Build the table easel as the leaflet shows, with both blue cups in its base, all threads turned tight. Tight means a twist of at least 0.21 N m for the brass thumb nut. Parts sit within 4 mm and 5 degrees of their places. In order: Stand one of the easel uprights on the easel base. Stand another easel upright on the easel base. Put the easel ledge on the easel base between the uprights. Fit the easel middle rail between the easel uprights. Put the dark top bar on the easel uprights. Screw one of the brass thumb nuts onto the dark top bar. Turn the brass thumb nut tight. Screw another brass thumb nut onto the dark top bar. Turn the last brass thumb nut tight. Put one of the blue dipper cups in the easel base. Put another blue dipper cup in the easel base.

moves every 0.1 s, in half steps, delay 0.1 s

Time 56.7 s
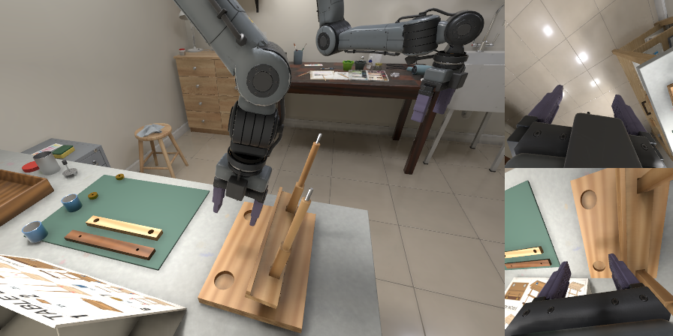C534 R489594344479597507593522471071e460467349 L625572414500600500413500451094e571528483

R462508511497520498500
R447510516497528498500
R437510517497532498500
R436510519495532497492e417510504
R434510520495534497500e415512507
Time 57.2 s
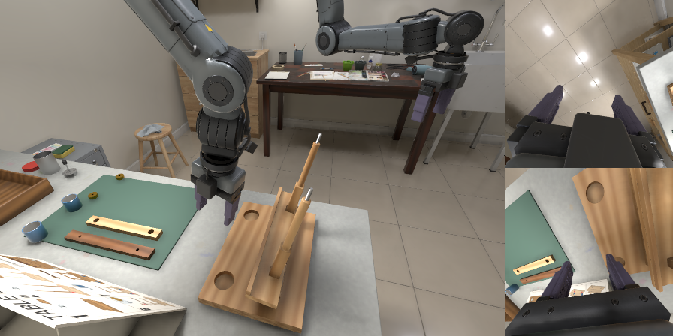C534 R477596348482598508584519450056e448467348 L625572414500600500413500451094e571528483

R432512519497534498492
R435512518495534497500
R436512519495534497495e416510524
R434510520497532498500e418512527
R432512519497532498500
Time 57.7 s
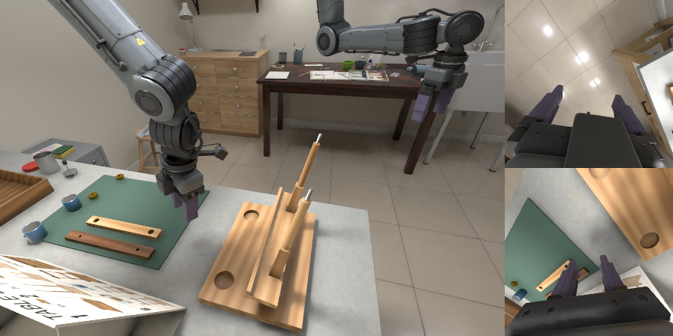C534 R456599354488599509561515422042e421470354 L625572414500600500413500451094e571528483

R436512517495534497500
R436510519495534497500
R435510518495534497500
R435512518495534497500
R435512518495534497500
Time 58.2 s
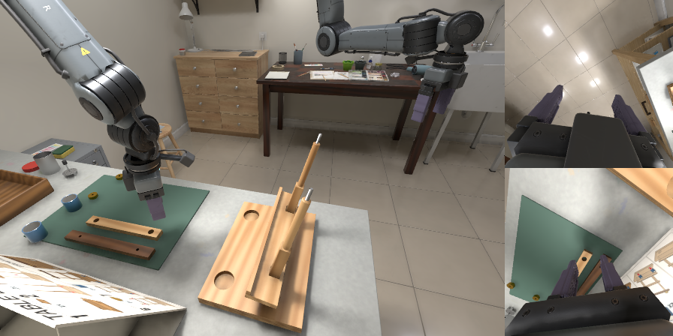C534 R440602359493599507536510407042e407469360 L625572414500600500413500451094e571528483

R435510518495534497500
R433510517495534497500e449494538
R435512518495532497500e453494538
R432512519495532497500
R435510518495534497500
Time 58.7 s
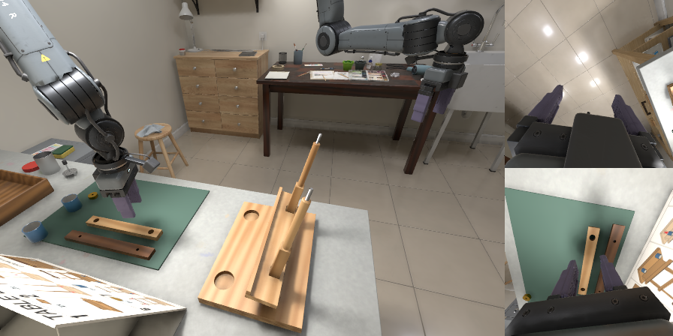C534 R421606364497600504504504400042e393468369 L625572414500600500413500451094e571528483

R433510517497534498500
R436512517497532498500
R448524514495526497500
R465534510497518498500
R485536506498510499500
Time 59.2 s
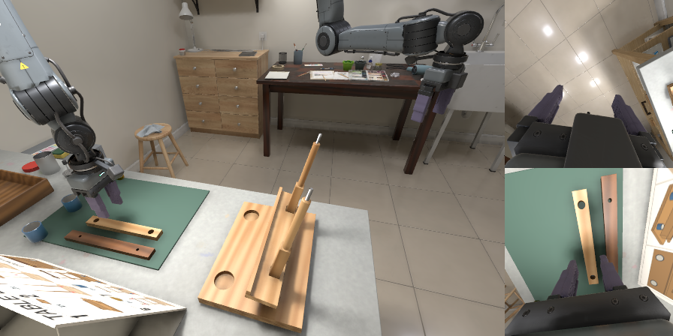C534 R404612369500600501474501403042e387468376 L625572414500600500413500451094e571528483

R496532500
R500518500
hold
hold
R500508500
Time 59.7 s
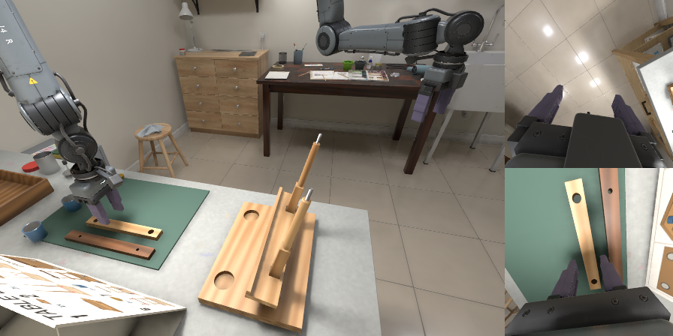C534 R403616369500600500473500404042e390472375 L625572414500600500413500451094e571528483

R500518500
R500528500
R500534500
R500534500
R500530500
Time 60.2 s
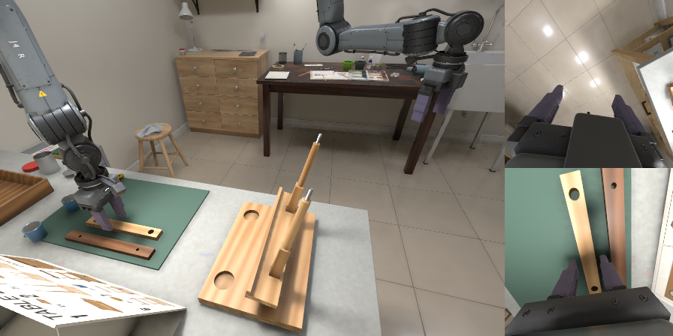C534 R403623369500600500473500404042e394479374 L625572414500600500413500451094e571528483

R500522500
R500514500
hold
hold
hold
R500500500500500500492
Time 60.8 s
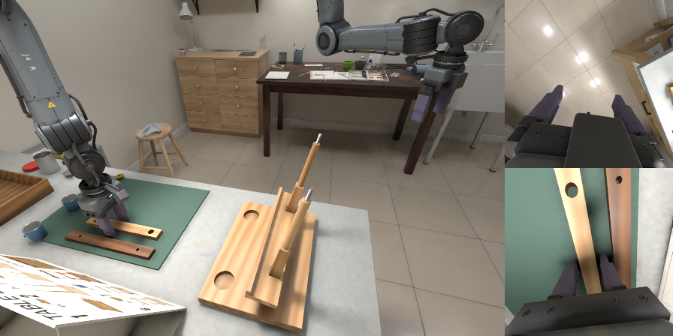C534 R403627369500600500473500404042e396482375 L625572414500600500413500451094e571528483

hold
hold
R499500502500500500492
hold
R500500500500500500492
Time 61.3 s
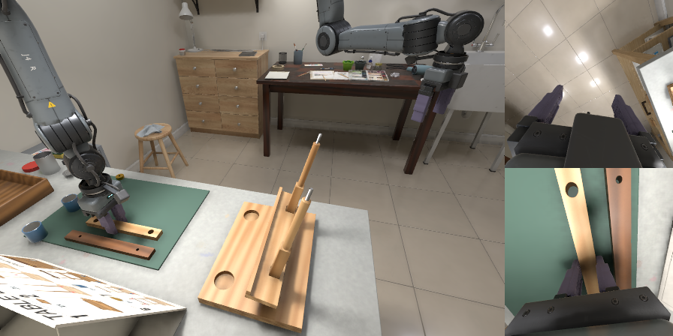C534 R403627369500600500473500404028e396482375 L625572414500600500413500451094e571528483

hold
R500500500500500500492
R500492500
R500476500
R509460496499504502500
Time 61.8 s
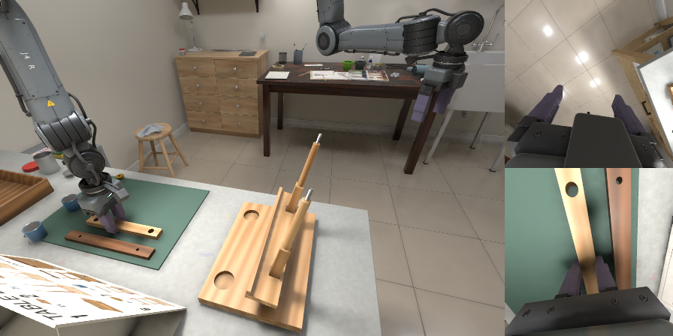C534 R404626369500600500473500404027e396481375 L625572414500600500413500451094e571528483

R528448491499510502500
R554442487499518502500
R572444483500526504500
R584446481500530504500
R587446480498530503500e515484478
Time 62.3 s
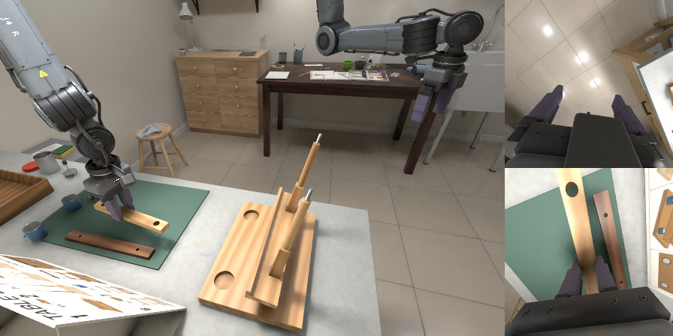C534 R417611365497600499457498410027e391471374 L625572414500600500413500451094e571528483

R585446479497532505500e518486476
R583448478499532506500
R584448481500530504500
R587446480498530503500
R584446481497532505500
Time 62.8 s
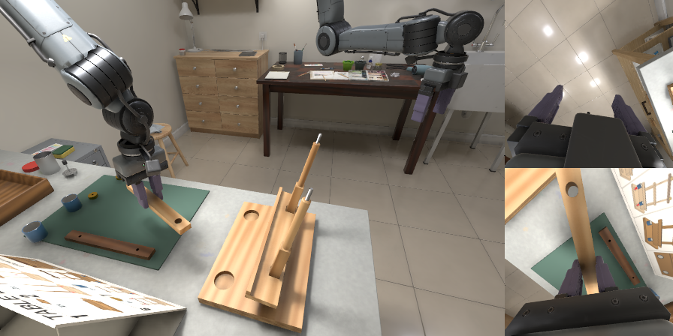C534 R440595360493600499433494426027e396468368 L625572414500600500413500451094e571528483

R584446481500532504500
R585448479500530504500
R585448479497530505500
R586446482497532505500
R586446482500532504500
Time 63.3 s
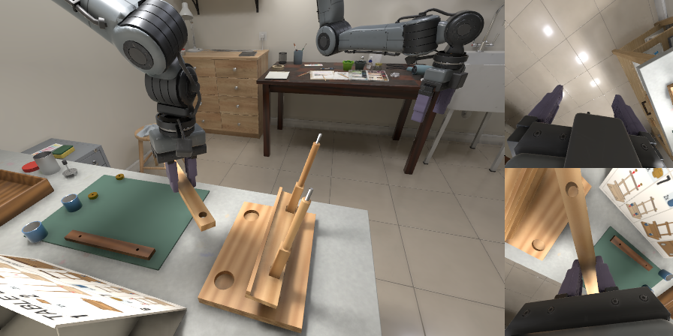C534 R467579354488599499413489453027e413470357 L625572414500600500413500451094e571528483

R585446479500532504500e582486464
R586446482497532505500e592466460
R586446482497530505500e599452462
R584446481500530504500e603442468
R584446481500532504500e602436477
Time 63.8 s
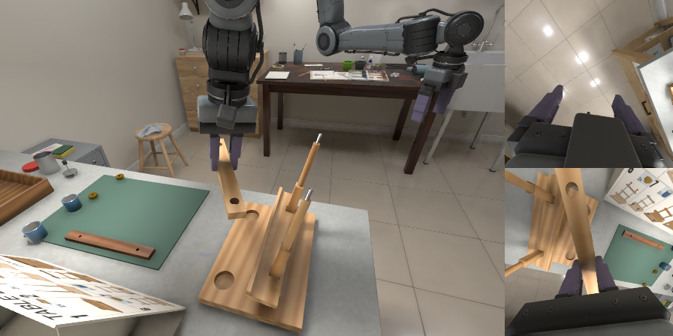C534 R490564348484599503403485481027e438460347 L625572414500600500413500451094e571528484

R585446479497532505500e599436487
R586446482497530505500e600434497
R586446482498530503500e598436505 Le498496499
R588458483497530505500e598454514 Le498500499
R592476488497530505500e599484519
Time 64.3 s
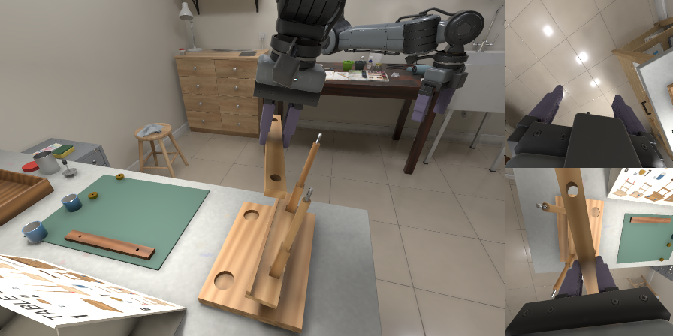C534 R514550343480598506403480511027e466444347 L625572414500600500413500451094e571527483

R586494494495528504500e594496525
R566512496495522504500e579508531
R539522499496512503500e550516521
R513524501
R498518499
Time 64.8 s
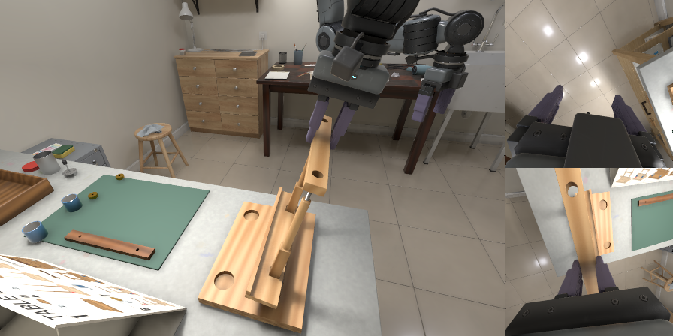C534 R530552342478597507407477528027e483445353 L625572414500600500413500451094e571528483

hold
hold
hold
R500500500500502500500
hold
hold
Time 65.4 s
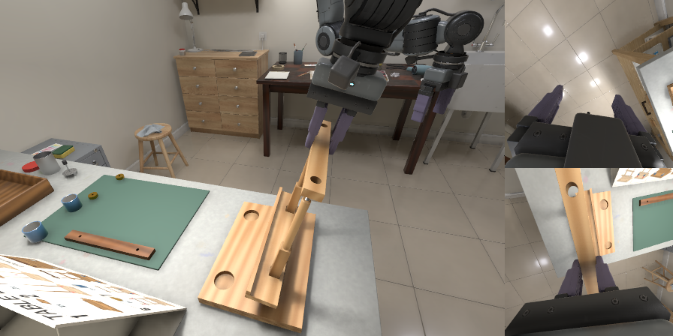C534 R529553342479597507407478529027e483447353 L625572414500600500413500451094e571528483

R497502501
R497508501
R497516501
R496522503
R495526504
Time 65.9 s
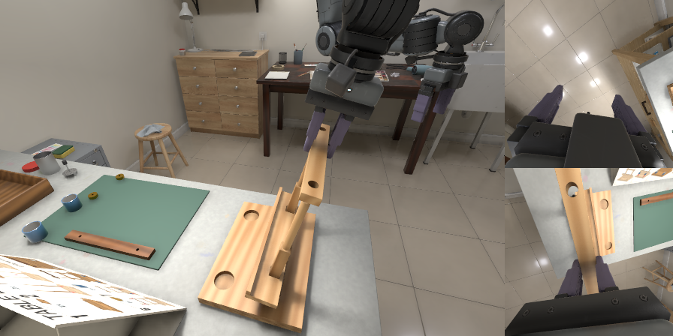C534 R529557342478597507407477529027e483449353 L625572414500600500413500451094e571528483

R495526502
R497520501
R497514501
R496512503
hold
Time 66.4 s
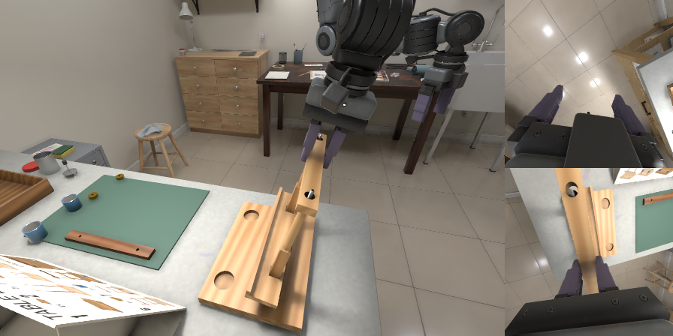C534 R528561342479597507407478529027e484452353 L625572414500600500413500451094e571528483

R495514504
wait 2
R495510504
R495506504
R498500503
R501494503
R502492501
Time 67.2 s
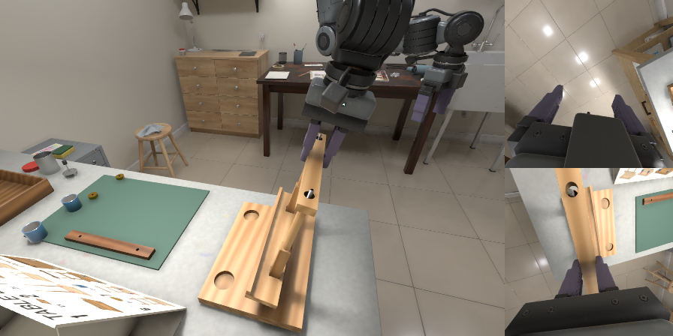C534 R528560343478597507407477529027e483451353 L625572414500600500413500451094e571528483

R503492499
hold
R500498500
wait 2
R500502500
R500506500501498503500
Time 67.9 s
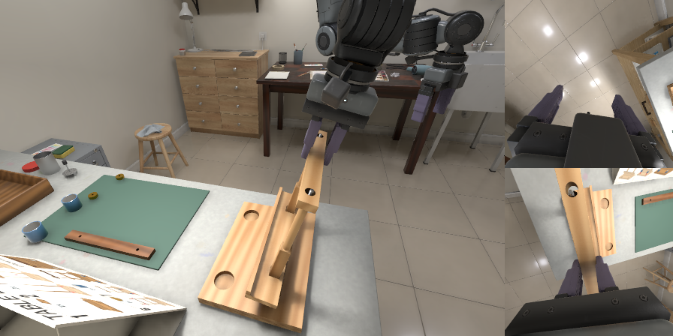C534 R528559343479597507407478529027e483451353 L625572414500600500413500451094e571528483

R497510501
R499512502500500500500
R497512501
R497512501
R496512503
